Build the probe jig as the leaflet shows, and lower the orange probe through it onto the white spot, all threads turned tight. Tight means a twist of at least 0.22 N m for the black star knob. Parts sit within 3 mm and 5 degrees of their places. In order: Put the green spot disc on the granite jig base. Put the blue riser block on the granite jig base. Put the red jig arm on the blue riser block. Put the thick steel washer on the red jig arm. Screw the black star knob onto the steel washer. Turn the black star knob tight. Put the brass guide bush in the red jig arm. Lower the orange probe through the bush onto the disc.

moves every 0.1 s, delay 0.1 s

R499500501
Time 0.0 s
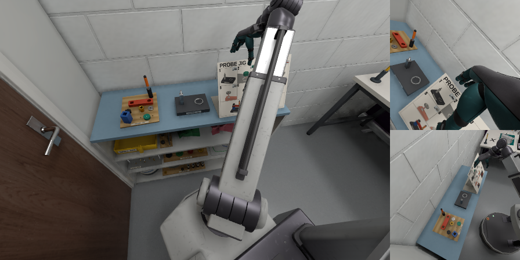C554 R550587412500600500450500587093t515490622i521603619m504605623r487605619l472601598e559551371

hold
Ri501500500r500493502l500498501
Ri502500500m501500500r500464501l501481507
Rm502500500r501442485l504457503
Rm502500500r503439464l509440482
Ri501500500r504462462l509452467
Rr503484472
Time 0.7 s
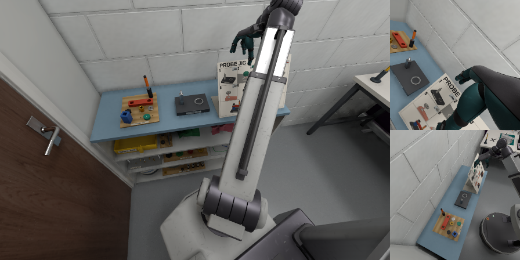C554 R550587412500600500450500587093t515490622i523603619m506605623r489547607l475558602e559551371

Rr501497491l502495487
Rr500499494l502498494
R497498501t500504500i500497501m500496500
R492494500t500507500i500494502m500493500
R480495499t500510500i500491503m500490500
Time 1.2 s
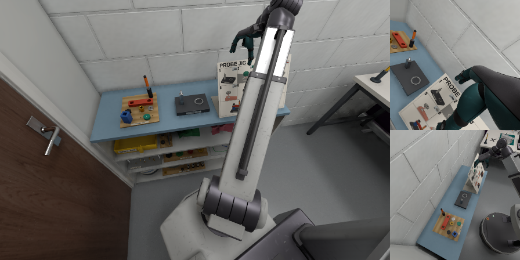C554 R549586412500600500450500587093t515492622i524602620m506603623r491532579l482532571e558550371

R465501498t500511500i500492502m500489500r500500499
R455510497t500511500i500491502m500489500
R450517496t500511500i500491501m500489500
R449523495500502500500t500510500i500491501m500494500
R449526495500504500500m500495500
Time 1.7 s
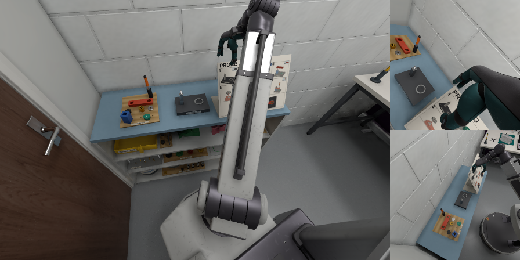C554 R528590410501600500451500587063t515509622i524587623m506586623r491532578l482532571e539555368

R450528495500507501500t500499500i500499500m500499500
R451529495500509501500t500507499i499494500m500492499r500499498l501500499
R452529495500510500500t500496500i500500499m500498500r500500499l501500500
R453530495500512500500t500499500i500498500
R453531495500513500500t500504500i500498500m500498500
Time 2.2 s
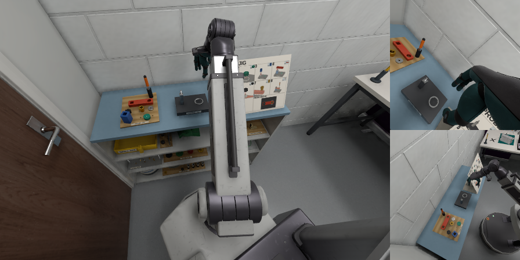C554 R505604407501600499463501593050t515515622i523581623m506580623r491531578l482532570e519567362

R452531495500513501500t501523496i499489500m500489498r500499496l501500498
R453530495500513501500t500501500i500501500m500501500r500499500l500501501
R454530495500514500500i501503500
R454531494500514500500i501506500r500500501
R453531494501513500500
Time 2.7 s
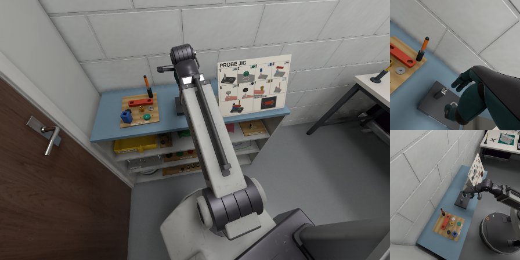C554 R477622404501600499491501600048t515517622i524580623m506580623r491531578l482532570e488583356

R453531494500512500500t500498500
R453531494500512501500
R454531493500511501500
R454531493500509500500
R454531493500506500500
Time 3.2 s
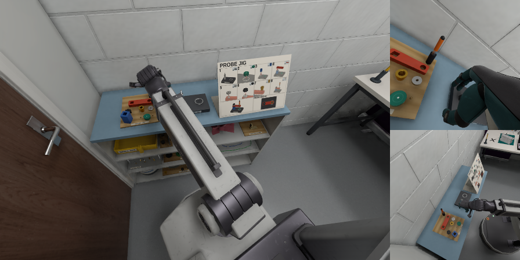C554 R452639400501600500513500599053t515514622i524582623m506582623r491531578l482533571e463597353

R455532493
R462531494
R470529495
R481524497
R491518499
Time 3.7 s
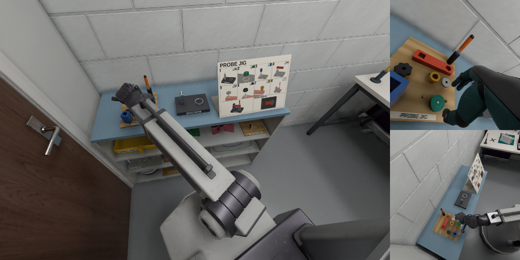C554 R431656396501600500517500599053t515514622i524582623m506582623r491531578l482533571e446609351

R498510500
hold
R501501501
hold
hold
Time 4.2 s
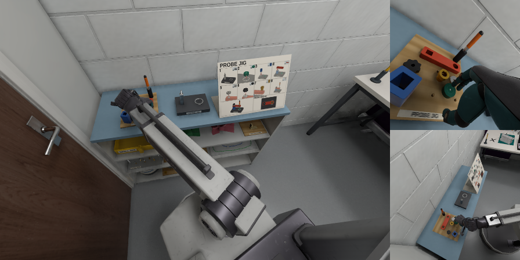C554 R430659396500600500517500599053t515514622i524582623m506582623r491531578l482533571e446611351

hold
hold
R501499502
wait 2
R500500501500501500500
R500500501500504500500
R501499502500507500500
